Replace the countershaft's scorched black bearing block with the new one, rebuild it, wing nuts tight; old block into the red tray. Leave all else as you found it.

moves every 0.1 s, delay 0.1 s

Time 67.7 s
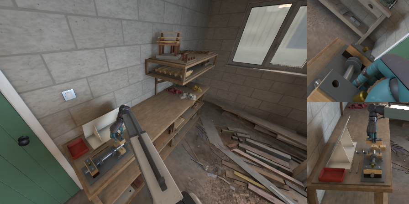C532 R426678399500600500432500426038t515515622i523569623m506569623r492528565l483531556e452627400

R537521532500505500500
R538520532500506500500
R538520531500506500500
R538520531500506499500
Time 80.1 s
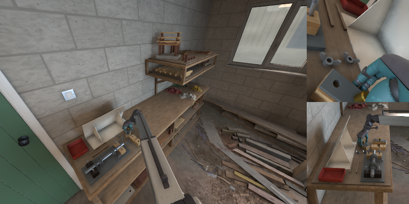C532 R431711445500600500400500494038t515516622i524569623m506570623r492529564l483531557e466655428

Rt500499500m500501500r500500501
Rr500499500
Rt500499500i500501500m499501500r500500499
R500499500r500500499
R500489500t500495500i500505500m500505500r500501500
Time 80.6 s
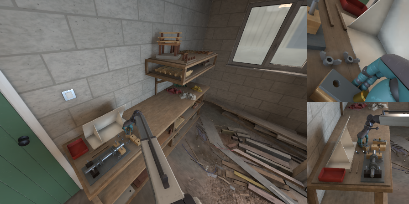C532 R431711445498600501400498494043t515514622i524572623m506572623r493529565l483531557e466656427

R500478500t500494500i500511500m500511500r499500503l499501504
R500471500t499496500r499499506l500500508
R499469498t499500500r499501509l500500510
R495472488500504500500t500502500l500500506
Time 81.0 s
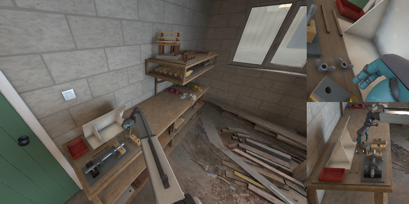C532 R431702445498600501400498494058t515508622i524582623m506582623r492529570l482531562e466650427

R490478476500508499500t500503500r500502505l500501504
R485484463500512499500r500501503l500501502
R481489454501514500500r500501503l500501502
R479492448501516500500l500500503
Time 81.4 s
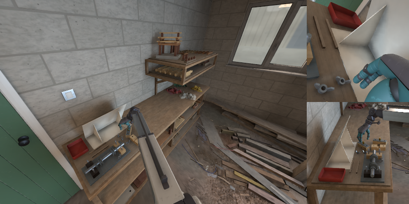C532 R427693434500600501400499506057t515511622i524583623m506583623r492531577l482532568e464641415

R478492447501516500500l500500503
R478492447500515500500
R479493449500514500500
R480496453501516499500
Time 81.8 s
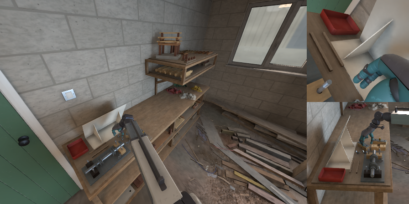C532 R418690412500600502404500529056t515511622i524583623m506583623r492531578l482532570e457637387

R481500457501517499500
R481505455500515500500
R480510452500513500500
R480515451500514500500
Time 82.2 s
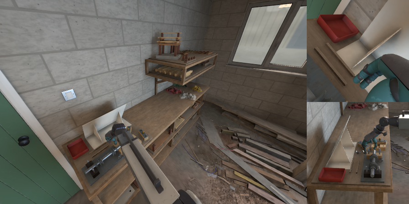C532 R410691392502600503413500550056t515511622i524583623m506583623r492531578l482532570e450637364

R482518457500515500500
R486518468500512500500
R491517480500508500500
R496511491
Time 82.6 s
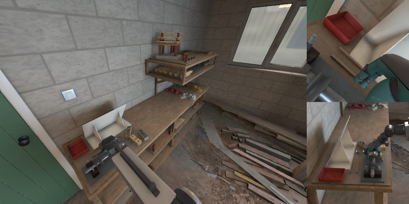C532 R403698376503600504424500565056t515511622i524583623m506583623r492531578l482532570e443642344

hold
hold
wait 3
R501501502
hold
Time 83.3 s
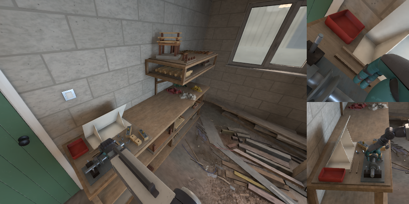C532 R403699375503600503425500566056t515511622i524583623m506583623r492531578l482532570e442644341

hold
hold
R500510501t500504500i500498500m500496500
R500520501t500507500i500494500m500493500
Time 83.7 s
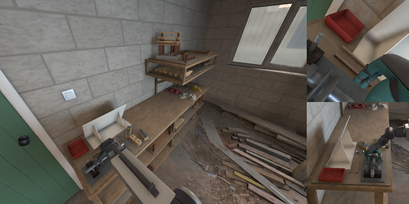C532 R403700375503600503425500566056t515511622i524583623m506583623r492531578l482532570e442645341

R500525502500500499500t500510500i500491500m500490500
R500521502t500510500i500490500m500489500
R500513501i500490500m500489500
Ri500489500m500489500
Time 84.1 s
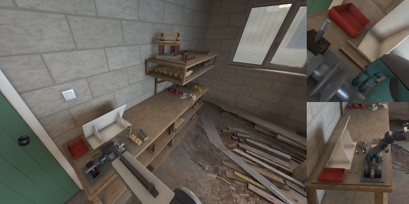C532 R403708375504600503425501566037t515521622i524574623m506573623r492531578l482532570e441651342

Rt500504499i500489499m500489499
Rt500507499i500493499m500494499
Rt500509500i500495499m500495500
Rt500511500
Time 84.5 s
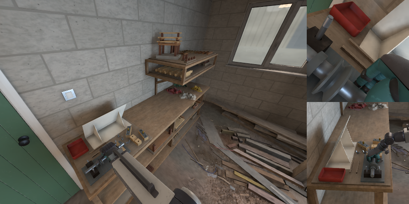C532 R403709375504600504425501566018t515527622i524561623m506560623r492531578l482532570e441652341

Rt500500499i500502501m500500499
Rt502515493i498494498m499492495r500499497l501500499
Rt504531484i497484495m499484491r500499496l501499496
Rt506540475i496478491m499479488r500499496l502499496
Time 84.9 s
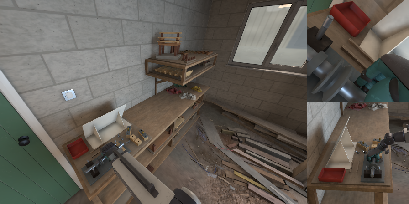C532 R403710375504600504425501566014t515531622i524561623m506559622r492531578l482532570e441652341

Rt506539477i497480492r500499496l502499496
Rt506539476i498479492m498480489r500499496l502500496
Ri498480492r500499496l501499496
Ri495481493r500499496l501499496
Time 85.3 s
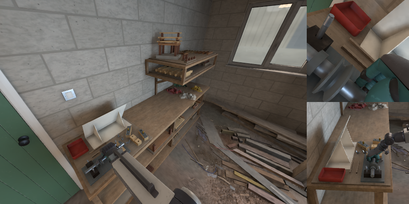C532 R403710375504600504425501566008t516533621i525557622m505555621r492530574l484531564e441653341

R500496501i496480492r500499496l500499496
R500488501m499482489r500499496
R500479501r500499496
R500469501t507540475m499480488r500499496l500501499
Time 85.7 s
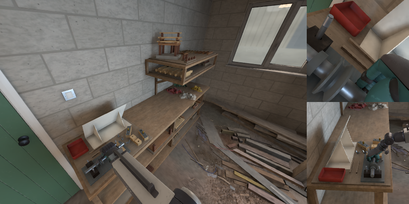C532 R403709375504600503425501566009t515533621i521559622m506556622r492529569l483530560e442652341

R500459500
R500460501
R498463503m499481488r500501498l501501499
R491469510
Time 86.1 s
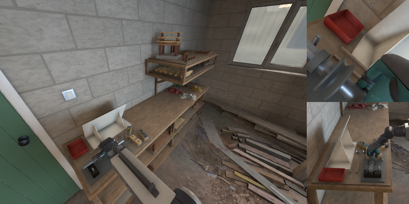C532 R403697375504600504425500566009t516533621i521559622m506555622r492528566l483530558e442642341

R482473517
R474485524r499500497
R470499527
R470513527
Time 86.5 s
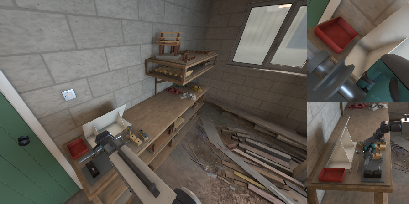C532 R396689381504600503425501566009t516533621i521559622m506555622r492528565l484531557e435635347

R472522526
R474527524
R475527523501500501500
R480525519
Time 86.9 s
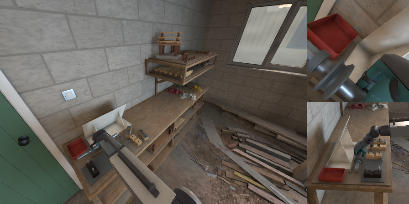C532 R384699392504600503425501566009t516533621i521559622m506555622r492528564l483531556e423644358

R485521514
R492516508
R498512503
R502504500
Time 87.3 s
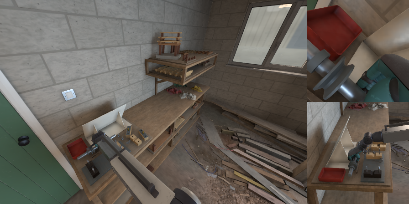C532 R377711398504600504425501566009t516533621i521559622m506555622r492528564l483531556e416654364

hold
hold
hold
R501494500
hold
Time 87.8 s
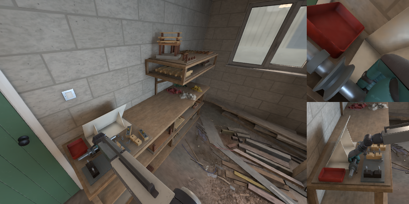C532 R377713398503600504425500566009t516533621i521559622m506555622r492528564l483531556e416656364

R501493499
R502493499
hold
hold
hold
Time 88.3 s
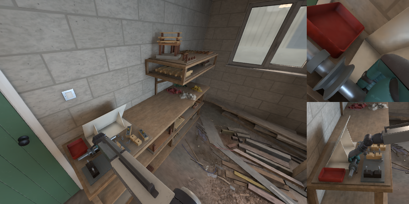C532 R377713398504600504425500566009t516533621i520559622m506555622r492528564l483531556e416656364

R500500500499497500500t502522491i500489497m499490495r500500499l500500501
R500502500499494501500t501500500i500501500m500499500r500500499l499500500
Rt500499500m500501500r499500500l501500500
R501500500499498500500r499500500l501500500
Rt500500499i500500499m500501499r501500500
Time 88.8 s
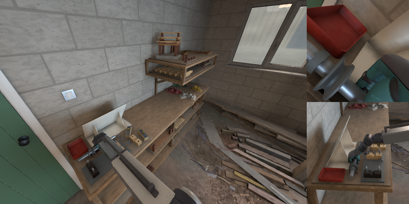C532 R376713399502600503421500562013t516531622i521561623m506557623r492528564l482531556e417657366

Rt500500499r501500500
Rt500496499i499507500m500505499l500500501
R501498500t500492500i501514500m500513500r499501506l500500506
R501489501t499490501i502516499m500516501l500499508
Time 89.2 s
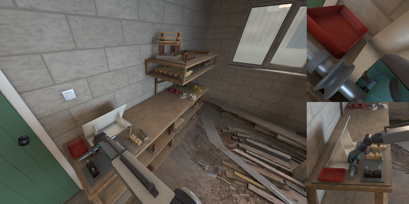C532 R376713398503600503421500561016t516530621i521563623m506559622r493528565l483531556e417657366

R500479501t499491501i503512500m500514501r499502510l500500506
R500471500t499491501i502509500m500511501l500500506
R500469498500501500500t500490500i501509500m500510500r500502505l500502507
R501474495500505500500t500489500i501510500m500511500r500501503l499502506
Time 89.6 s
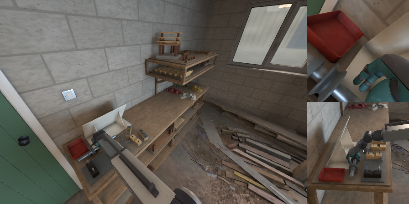C532 R376706398503600503421500561045t515518622i523580623m506577623r491530575l483531564e417651366

R502481491500509500500t500491500m500509500l500501503
R502487487500514500500t500495500m500505500l500501502
R503490484500517500500i500499500
R503491481500519501500
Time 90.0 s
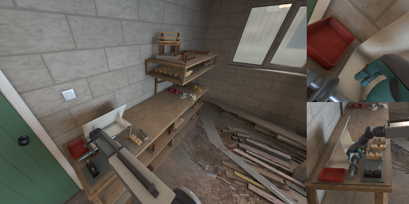C532 R377697395503600503429500571067t515507622i524590623m506588623r492531578l482532569e416643360

R503491481500519501500l500500501
R503491481500519500500
R503491480500519500500
R503490477500519500500
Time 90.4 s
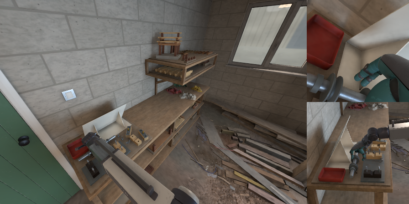C532 R378694386502600502451500587066t515507622i524588623m506588623r491531578l482532570e413640348

R503489475500519500500
R503490476499519500500
R503492481499519500500
R502495486499519500500
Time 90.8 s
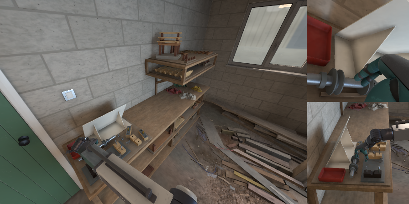C532 R380689377502600501477499597066t515507622i524588623m506588623r491531578l482532570e410637337

R502497488500519500500
R502499483500519500500
R503500478499519500500
R504501476499519500500
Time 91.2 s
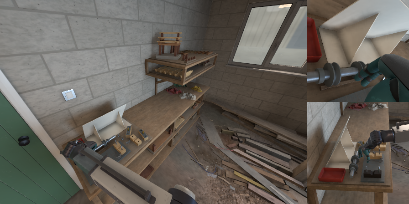C532 R380688370501600501504499600066t515507622i524588623m506588623r491531578l482532570e404635330

R504501478499519500500
R503504483499519500500
R501508489499519500500
R501516492499519500500
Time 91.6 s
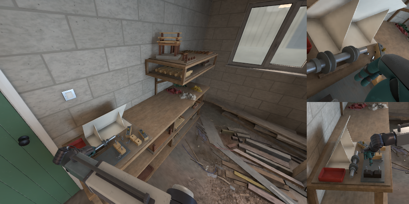C532 R382688361501600501531499595066t515507622i524588623m506588623r491531578l482532570e399636323

R501522494499519500500
R501524495499519500500
R500522497499517500500
R500520498499512500500
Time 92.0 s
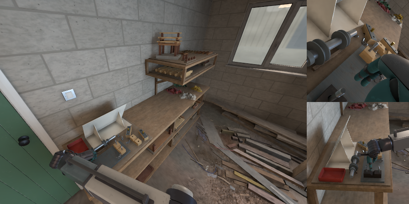C532 R382696357500600500556500583066t515507622i524588623m506588623r491531578l482532570e392642323

R501518499500507500500
R501510500
R500504501
hold
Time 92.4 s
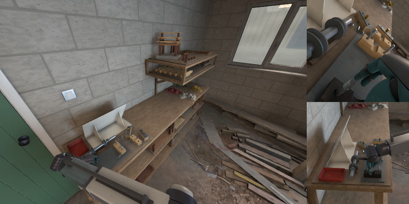C532 R382703357500600500566500575066t515507622i524588623m506588623r491531578l482532570e389648324

hold
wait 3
R500501502
hold
R500500501
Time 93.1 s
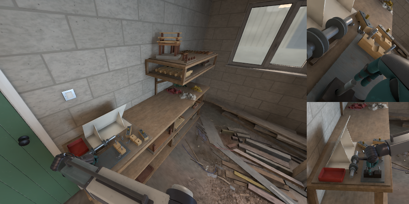C532 R382704357500600500566500575066t515507622i524588623m506588623r491531578l482532570e389649324

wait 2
R500507502t500502500i500495500m500496500
R500514502t500506500i500491500m500493500
R500516502500501500500t500509500i500489500m500490500
R500514502t500510500i500489500m500489500
